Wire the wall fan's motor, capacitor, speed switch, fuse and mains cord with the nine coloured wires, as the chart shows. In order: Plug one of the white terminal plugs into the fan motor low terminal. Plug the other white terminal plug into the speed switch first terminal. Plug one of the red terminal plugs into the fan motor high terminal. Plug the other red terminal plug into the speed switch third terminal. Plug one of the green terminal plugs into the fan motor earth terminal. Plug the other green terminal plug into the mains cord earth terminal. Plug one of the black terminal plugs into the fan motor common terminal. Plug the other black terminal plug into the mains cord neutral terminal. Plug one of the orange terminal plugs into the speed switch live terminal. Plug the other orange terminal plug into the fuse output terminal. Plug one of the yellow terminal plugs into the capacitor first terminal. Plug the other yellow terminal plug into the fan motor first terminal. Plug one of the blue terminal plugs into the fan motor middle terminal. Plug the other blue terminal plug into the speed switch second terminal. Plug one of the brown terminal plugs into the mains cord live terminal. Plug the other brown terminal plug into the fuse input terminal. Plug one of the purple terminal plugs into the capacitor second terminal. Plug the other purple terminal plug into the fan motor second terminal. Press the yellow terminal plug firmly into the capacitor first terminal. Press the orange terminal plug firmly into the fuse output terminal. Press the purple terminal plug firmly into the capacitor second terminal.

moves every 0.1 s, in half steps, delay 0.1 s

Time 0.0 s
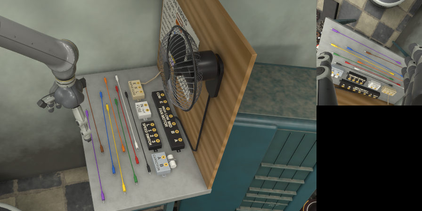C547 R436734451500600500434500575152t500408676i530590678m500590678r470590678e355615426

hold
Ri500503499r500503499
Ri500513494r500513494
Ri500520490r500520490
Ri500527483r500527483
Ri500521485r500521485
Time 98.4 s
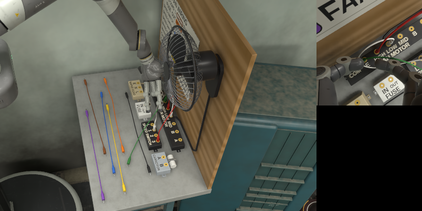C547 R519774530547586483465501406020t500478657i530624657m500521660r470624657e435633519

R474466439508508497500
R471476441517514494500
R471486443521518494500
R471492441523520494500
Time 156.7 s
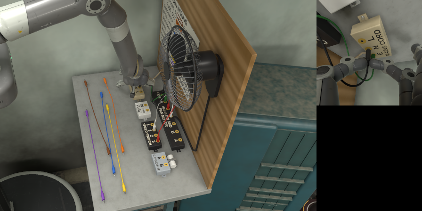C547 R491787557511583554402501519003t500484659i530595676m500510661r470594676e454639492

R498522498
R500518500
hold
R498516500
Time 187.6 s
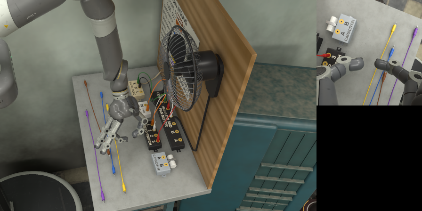C547 R485772455520590461414496449020t500478658i530625656m500520660r470623658e448614468

R482524398502524504500
R486536418502522504500e519528448
R490546439502520504500
R494554459502518504500
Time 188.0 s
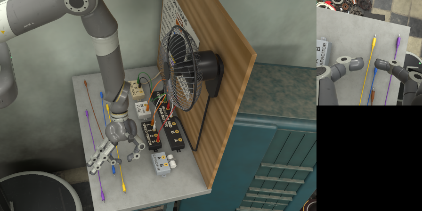C547 R481779436509591460407494464020t500478658i530625656m500520660r470623658e452620457

R496554476502516504500
R497546486502514504500
R499532490502512502500
R501516494502508502500
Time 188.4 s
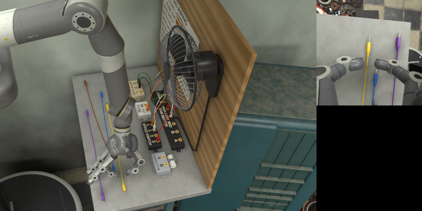C547 R480789432502592460404492475020t500478658i530625656m500520660r470623658e457630453

R500504500500504500500
hold
hold
R500500500
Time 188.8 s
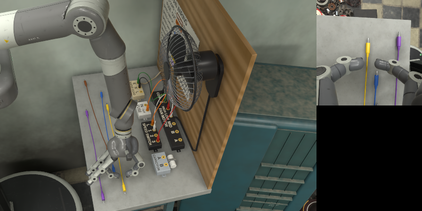C547 R480790432501592460403491477020t500478658i530625656m500520660r470623658e457630453

R500508496
R503520490
R504532484
R504542484
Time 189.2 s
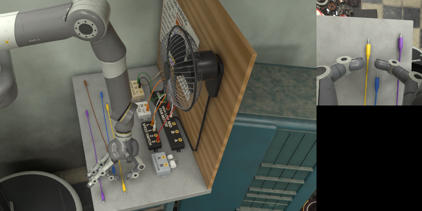C547 R481794430501592460403491477020t500478658i530625656m500520660r470623658e458634453

R501538488
R501526494
R502514500
hold
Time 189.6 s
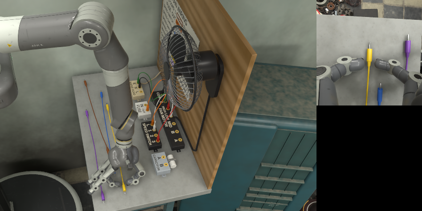C547 R481800428502592460403492477018t500479656i530625656m500520660r470623658e460640453

Rt500498502
Rt500497503
hold
Rt500502503m500495500
Rt500502502
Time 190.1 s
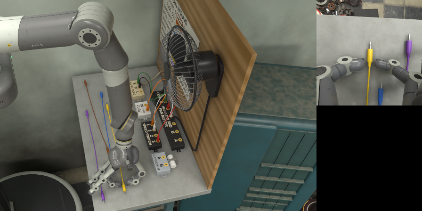C547 R482800428502592460403492477016t500480656i530625656m500520660r470623658e460640453

Rt500502502m500495500
Rt500502502m500495500
Rm500495500
R492508499t500502502m500495500
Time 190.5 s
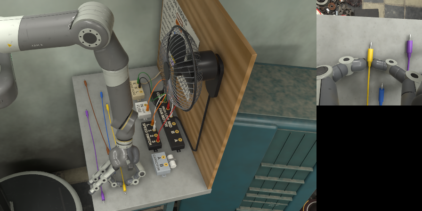C547 R482800428502592460403493477007t500483657i530625656m500513660r470623658e460639453

Rt500503501m500494499
hold
Rt500501500i500498501m500495497r500501499
Rt500506497i500493506m500487492r500498502
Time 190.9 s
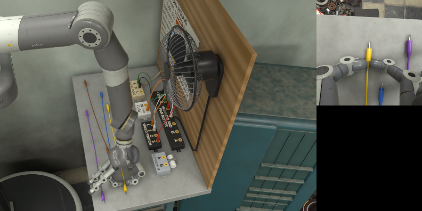C547 R482800428502592460403493477004t500483657i530624657m500511661r470623658e460639453

Rt500511494i500493506m500480486r500494505
Rt500513493i500492506m500478485r500491507
R494504499t500514493i500492506m500477485r500490508
R496498500i500492506m500477484r500490508
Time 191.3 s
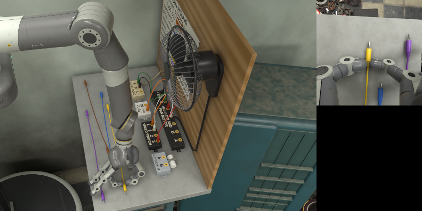C547 R481799428501592460403491477003t500484657i530615664m500510661r470618663e460639452

R500488500i500492505r500491507
R502476500i500492505
R502472500i500492505e492474495
R500478500t500511494i500492505m500481488r500497502
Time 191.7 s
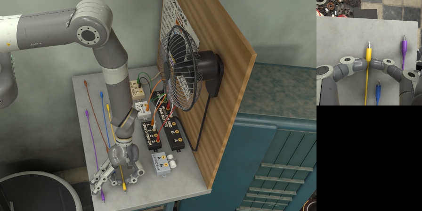C547 R481795428501592460403491477003t500484658i530605671m500510661r470609669e459635452

R500486498t500507496i500492504m500486492r500497502
Rt500506497i500492504m500488493
Rt500506496i500494503
Ri500496502m500489493r500501499
